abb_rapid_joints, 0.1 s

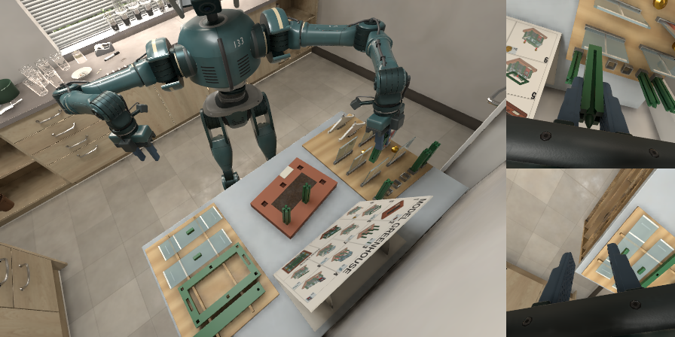R joints 101 75 -84 118 -79 103 -115, 369 -328 1093, 1 1 -100, 34 94 1, 40. L joints 92 60 -85 86 80 -88 51, 541 397 1041, 20 10 -97, -44 90 0, 20. Torso joints 429. Base. Camera 930 -43 1641, -59 4 -81, 25 96 -13
T_ROB_R: MoveAbsJ [101.4,74.5,-83.8,118.3,-78.9,103.1,-114.9], vmax, fine, tool0;
T_ROB_R: g_MoveTo 40.5;
T_ROB_L: MoveAbsJ [91.7,60.2,-85.3,86.0,80.1,-88.1,51.3], vmax, fine, tool0;
T_ROB_L: g_MoveTo 19.5;
Set_torso [429.2];
Set_base [0.0,0.0,0.0];

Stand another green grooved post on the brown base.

T_ROB_R: MoveAbsJ [101.6,74.5,-83.8,118.2,-78.8,103.2,-115.0], vmax, fine, tool0;
T_ROB_L: MoveAbsJ [92.6,57.0,-87.3,93.7,80.2,-89.4,64.3], vmax, fine, tool0;
T_ROB_L: g_MoveTo 0.0;
Set_torso [428.0];
Set_base [-0.1,-0.2,0.0];
